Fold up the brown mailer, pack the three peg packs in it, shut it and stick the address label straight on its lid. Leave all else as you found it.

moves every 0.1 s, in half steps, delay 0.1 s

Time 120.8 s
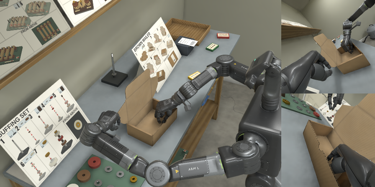C539 R511788546486599499401485491000t515538625i516557626m506544575r490540566l479539560e599745604 L457755511520587546465550421000t515462624i516444626m506457574r490460566l478461560e501747436

L510506564505496498500
Rt501501500 L533506524513490496500
Rt501500500 L541502481519484494500e516578400
Rt500499500 L544504464516476495500e527572379
L547506470511466497500
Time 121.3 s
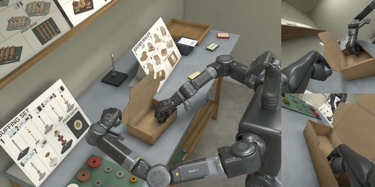C539 R511788546486599499401485491000t516539624i516557626m506544575r490540566l479539560e599745604 L461756517519581555474558423000t515462624i516444626m506457574r490460566l478461560e502753435

L553506480510456498500
L557508489510450498500
Rt500498501 L556504505512448499500
L551500520512450499500
L542498527511460501500e515462449
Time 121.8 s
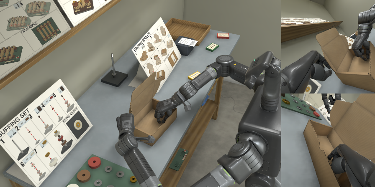C539 R511788546485599499401485491000t515539623i516557626m506544575r490540566l479539560e599745604 L473758515494576564507565424000t514462624i516444626m506457574r490460566l478461560e513762405

L535498527510472503500e504466471
Rt501496502 L531498527508478502500e501496494
L531498532508478502500e504540518
L525496547512474504500e511592557
L517496558513470505500e516620590
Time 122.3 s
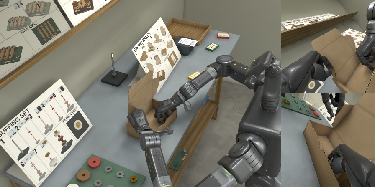C539 R511788546485599499401485491000t515539624i516557626m506544575r490540566l479539560e599745604 L482757522475571566524571434000t514462624i516445625m506457574r490460566l478461560e515760400

Rt502495502 L502498564513472505500i500499500e519610602
L489500564512480506500e516578594
L478504556511490506500e509548573
Rt501494501 L476506542507496504500i500497501
Rt501493501 L482504522
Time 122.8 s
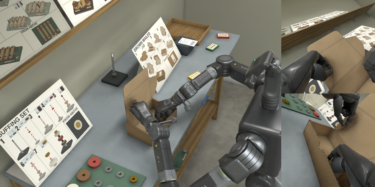C539 R511788546485599499402485491000t515540624i516557626m506544575r490540566l479539560e599745604 L480756537461561569531579447000t514462624i516446625m506457574r490460566l478461560e519782421

L494502503i499497501
Rt501493502 L511500479496506498500i499497501
R502516501t500493502 L521498455491510495500
R502488501 L517498441488512494500
R504456502t500492502 L508498441488510494500
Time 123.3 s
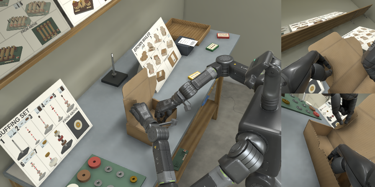C539 R511788546486599499401486492000t516540624i516557626m506544575r490540566l479539560e599745604 L482757532465564568530577443000t514462624i516443626m506457574r490460566l478461560e518780418

R504424500t500496501 L514496456493506496500
R508414502t500503500 L528496472i500500499
R511416506t500505499 L539498482i500501499
R514420512499498502500e511454508 L538500484496502500500i500501500
R520428526496484507500 L535498485488504496500
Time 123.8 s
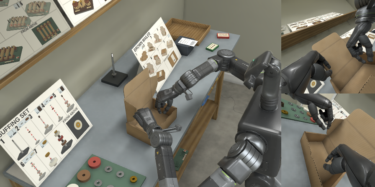C539 R512769547486599499401486492000t516536625i516557626m506544575r490540566l479539560e599737605 L488757523469568567529573439000t514462624i516444625m506456574r490460566l478461560e519773405

R530438543493468514500t499501500 L535498489478506491500
R538460561490458520500 L534500500468510488500
R544478571489454521500 L533502510460512486500
R544490575488454523500 L526506520456512484500
R542498579488454523500 L519508528456514484500
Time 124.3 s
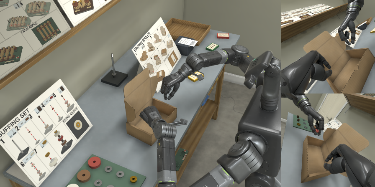C539 R520758560474595486412470463000t515538625i516557626m506544575r490540566l479539560e617736613 L496758521481585549530552420000t514462624i516444626m506457574r490460566l478461560e513764406

R541502578490454524500 L515510535456514484500
R538502570491456522500 L512510533458512485500
R525502542493472514500 L509504521472508492500
R510500514
hold
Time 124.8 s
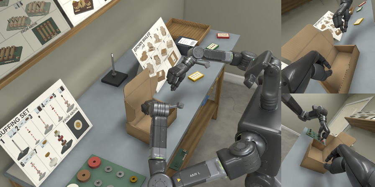C539 R528758576465588468435453441000t515538625i516557626m506544575r490540566l479539560e633747615 L500761528495598519525520405000t514462624i516444626m506457574r490460566l478461560e504756426

hold
hold
R500500500500500500500
L501500498
L502498496
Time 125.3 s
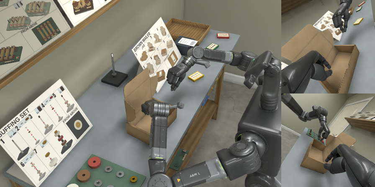C539 R528758576465588468435453440000t515538625i516557626m506544575r490540566l479539560e632747615 L500761528494598520525521405000t514462624i516444626m506457574r490460566l478461560e504756426

hold
hold
L503498499
hold
R494496515 L500516504498500499500
R480490546499500502500e480496499 L493544514495502497500
